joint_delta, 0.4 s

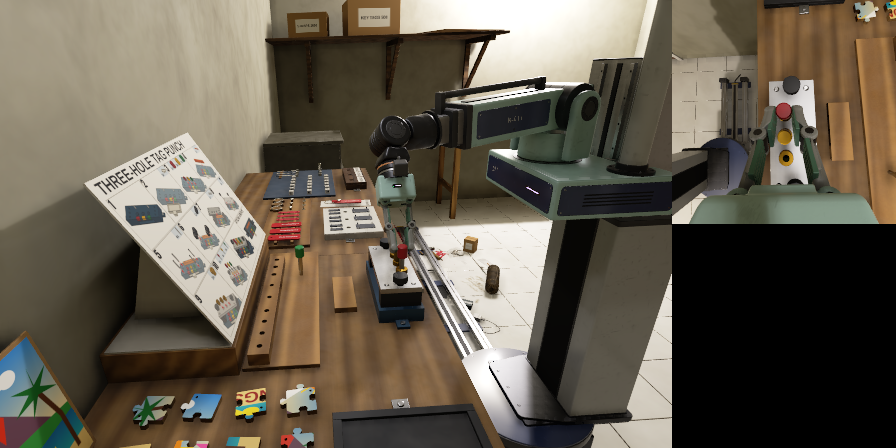R joints -21 86 11 11 37 -75 -75, 498 310 125, -1 62 -79, 100 0 -1, 19. Torso joints 687. Base. Camera 647 980 443, -3 -93 -37, -100 5 -3

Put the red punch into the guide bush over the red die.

R501474501501504520483491 B500500500
